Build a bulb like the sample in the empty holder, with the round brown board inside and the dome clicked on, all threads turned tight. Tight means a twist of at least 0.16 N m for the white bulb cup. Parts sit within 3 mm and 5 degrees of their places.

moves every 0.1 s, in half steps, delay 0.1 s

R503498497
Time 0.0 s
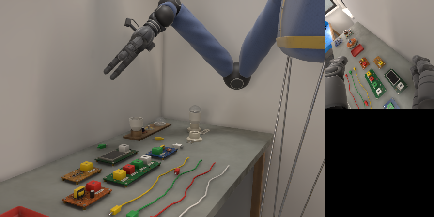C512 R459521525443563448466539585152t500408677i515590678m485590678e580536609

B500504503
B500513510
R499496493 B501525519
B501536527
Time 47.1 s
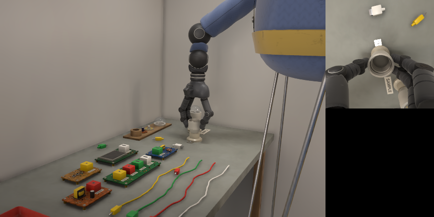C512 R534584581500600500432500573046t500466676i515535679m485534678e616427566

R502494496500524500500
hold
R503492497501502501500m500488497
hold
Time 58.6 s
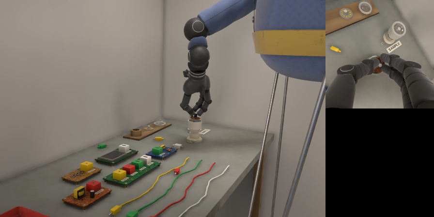C512 R532570581503587550589475538002t500488677i515510677m485514678e617433565

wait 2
R500504494
R499512493
R500514494500498500500
R500514497
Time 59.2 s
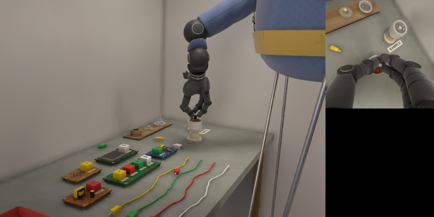C512 R532573581503587550589475539002t500487677i515510677m485514678e617436565

R500512497
R502510496t500501500
Rm500499500
Rt500499500i500501500m500501500
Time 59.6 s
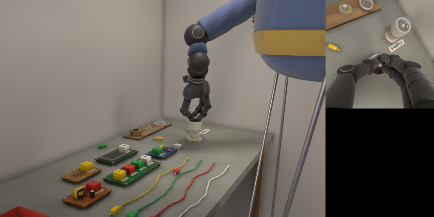C512 R532576581503587550589475539003t500487677i515510677m485514678e617438565

R500492497t500498500i500503500m500502500
R500488497t500496500i500504500m500504500
Ri500504500
Rt500497500i500504501m500501500
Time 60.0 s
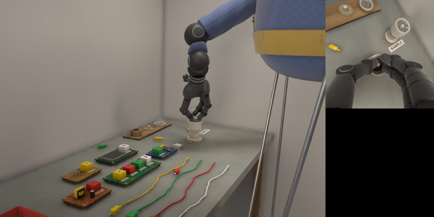C512 R532575581503587550589475539008t500484677i515512677m485517678e617437565

Ri500503501m500499500
Ri500503501
R500494497501502501500
R499482499500508506500
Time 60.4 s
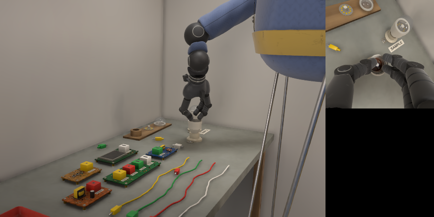C512 R532575581503587550589475538012t500482677i515516678m485517678e617437565

R493470504498516510500t500499500i500501500
R473474518498532521500
R454486533495550532500
R438496545491562539500
